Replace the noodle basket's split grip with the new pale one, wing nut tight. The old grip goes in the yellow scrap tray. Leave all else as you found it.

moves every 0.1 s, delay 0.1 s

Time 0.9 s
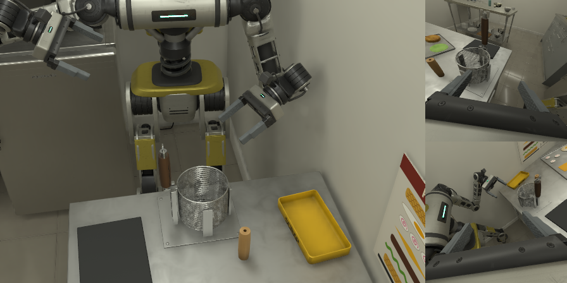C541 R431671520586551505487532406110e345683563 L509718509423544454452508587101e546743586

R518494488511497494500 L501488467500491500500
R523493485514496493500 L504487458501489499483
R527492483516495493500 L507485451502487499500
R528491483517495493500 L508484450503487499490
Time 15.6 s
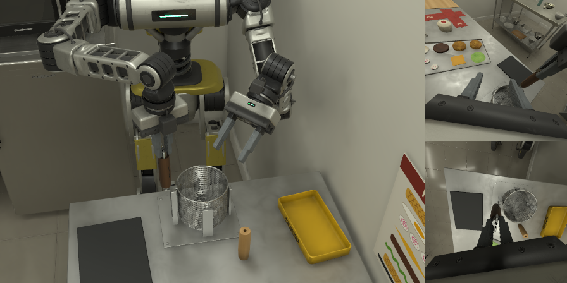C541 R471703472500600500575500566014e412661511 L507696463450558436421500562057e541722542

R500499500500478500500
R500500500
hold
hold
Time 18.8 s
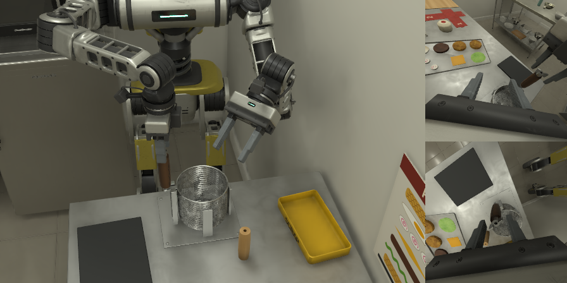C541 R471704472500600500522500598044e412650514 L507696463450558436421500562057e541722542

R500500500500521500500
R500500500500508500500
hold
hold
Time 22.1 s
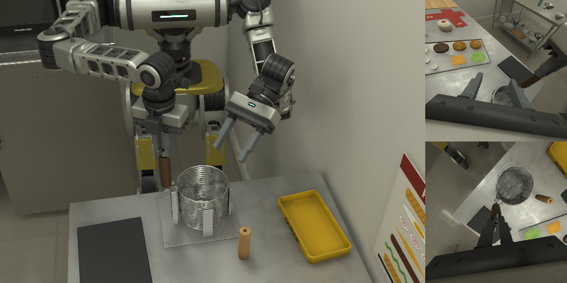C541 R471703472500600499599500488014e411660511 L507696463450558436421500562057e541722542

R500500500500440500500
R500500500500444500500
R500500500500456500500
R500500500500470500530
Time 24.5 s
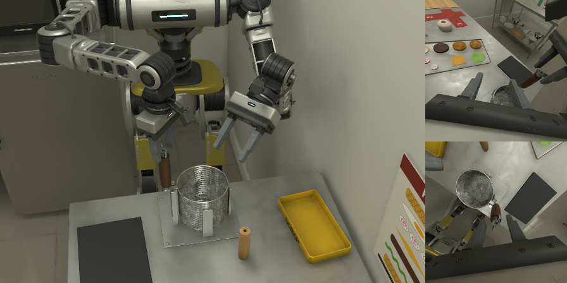C541 R471703472500600500434500425044e412657512 L507696463450558436421500562057e541722542

R500500500500560500500
R500499500500560500500
R500500500500560500500
R500500500500560500500
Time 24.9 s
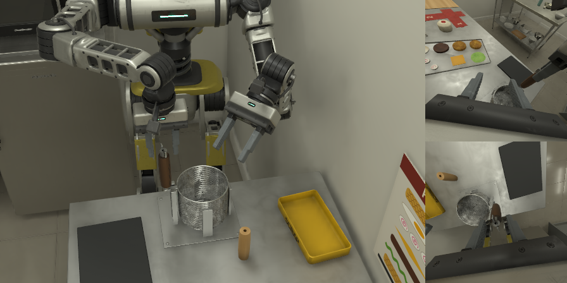C541 R471704472500600500400500505044e412654513 L507696463450558436421500562057e541722542

R500500500500560500500
R500500500500560500500
R500500500500560500500
R501500500500560500500
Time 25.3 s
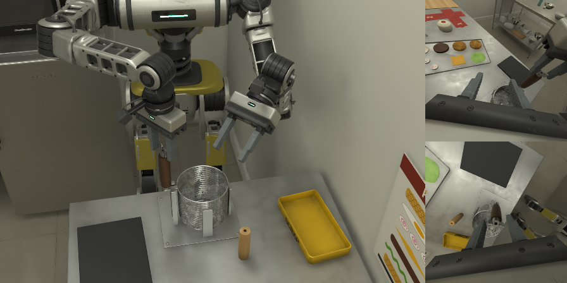C541 R471704472500600500442500581044e412653513 L507696463450558436421500562057e541722542

R500500500500560500500
R500500500500556500500
R500500500500544500500
R500500500500529500500
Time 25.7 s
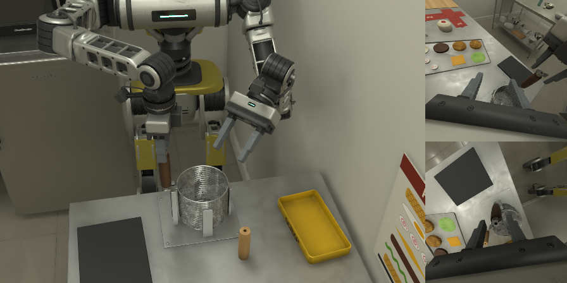C541 R471704472500600500522500598044e412651513 L507696463450558436421500562057e541722542

R500500500500514499500
hold
R500500500501501500500
hold
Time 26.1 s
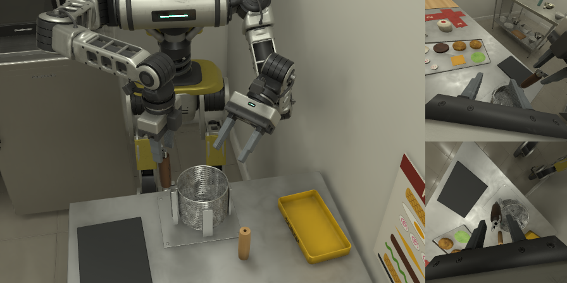C541 R471704472501600500540500592044e412651514 L507696463450558436421500562057e541722542

hold
R500500500500499500460
R500500500499499500460
R500500500499500500471
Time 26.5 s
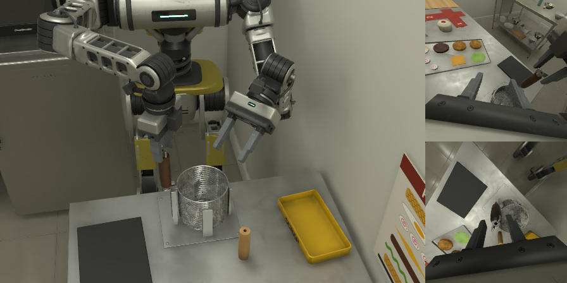C541 R471704472500600500540499592016e412651514 L507696463450558436421500562057e541722542

hold
R500500500500493500500
R500500500500470500500
R500500500500450500500
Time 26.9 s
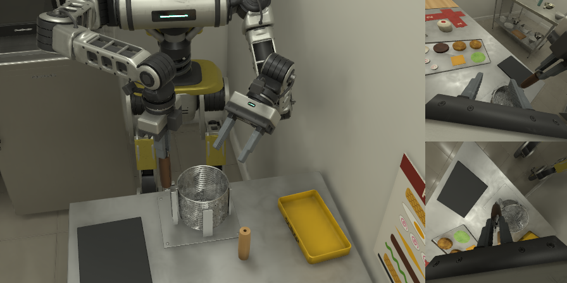C541 R471704472500600500531500595014e412651513 L507696463450558436421500562057e541722542

R500500500500442500500
R500500500500440500500
R500500500500440500500
R500500500500440500500
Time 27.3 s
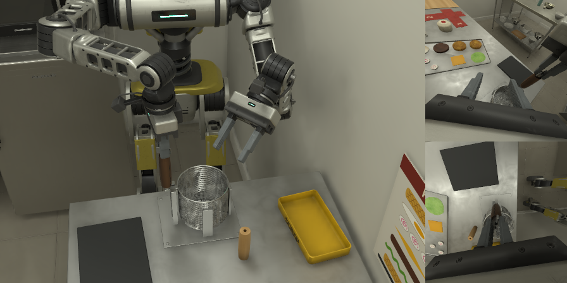C541 R471704472500600500448500585014e412653513 L507696463450558436421500562057e541722542

R500500500499440501500
R500500501499440500500
R500500500500440500500
R500500500500440500500
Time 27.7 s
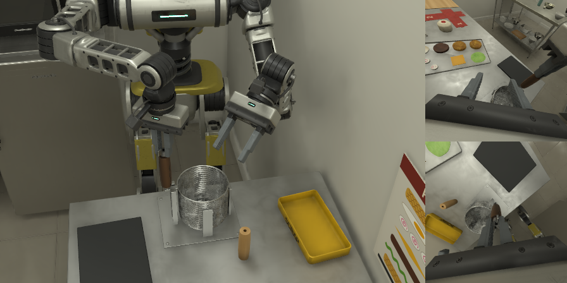C541 R471703472500600500401500512014e412655512 L507696463450558436421500562057e541722542

R500500500500440500500
R500500501500440500500
R500500500500440500500
R500500500500440500500
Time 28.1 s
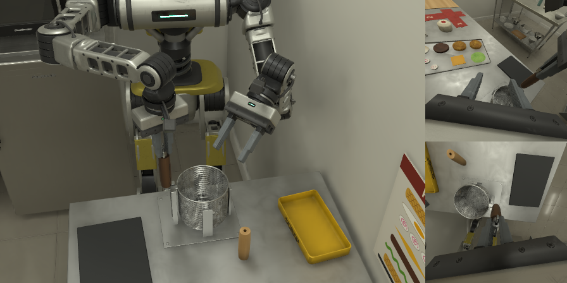C541 R471703472500600500428500430014e412657512 L507696463450558436421500562057e541722542

R500500500500440500500
R500500500500440500500
R500500500500440500500
R500500500500440500500e500500500
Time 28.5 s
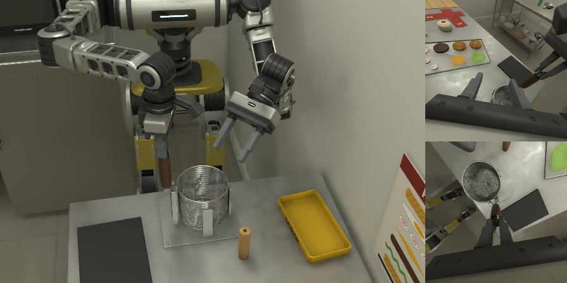C541 R471703472500600500510500400014e412659512 L507696463450558436421500562057e541722542

R500500500500440500500
R500500500500440500500
R500500500500440500500
R500500500500440500500
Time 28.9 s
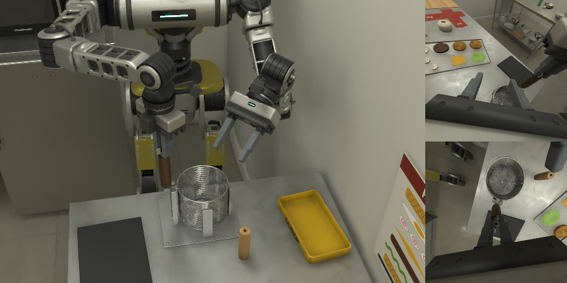C541 R471703472500600500584500445014e412659512 L507696463450558436421500562057e541722542

R500500500500440500500
R500500500500440500500
R500500500500440500500
R500500500500443500500
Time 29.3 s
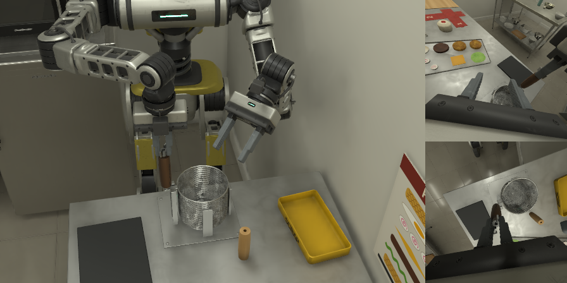C541 R471703472500600500595500531014e412660511 L507696463450558436421500562057e541722542

R500500500500455500500
R500500500500470500530
R500500500500486500500
R500500500500496500500
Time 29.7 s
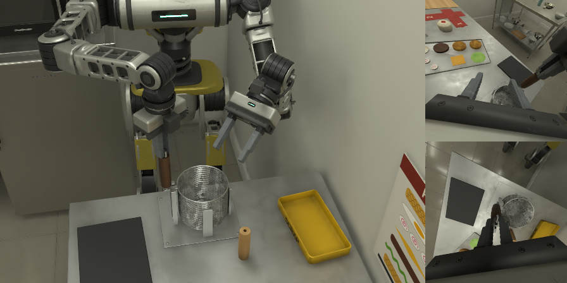C541 R471703472500600500562500579032e412661511 L507696463450558436421500562057e541722542

hold
R500500500500508500500
R500500500500530500500
R500500500500550500500
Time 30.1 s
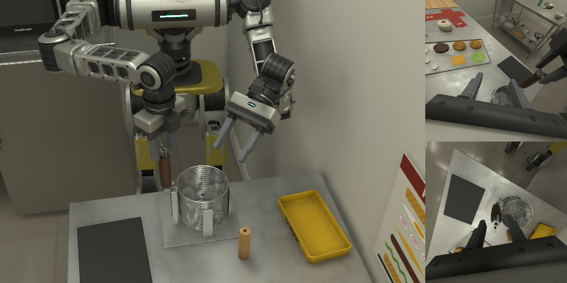C541 R471703472500600500569500573044e412660511 L507696463450558436421500562057e541722542

R500500500500559500500
R500500500500560500500
R500500500500560500500
R500500500500560500500e499495501
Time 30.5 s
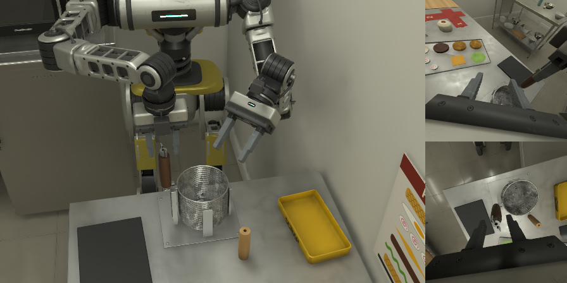C541 R471703472500600500600500495044e412660511 L507696463450558436421500562057e541722542

R500500500500560500500
R500500500500560500500
R500500500500560499500
R500500500500560500500
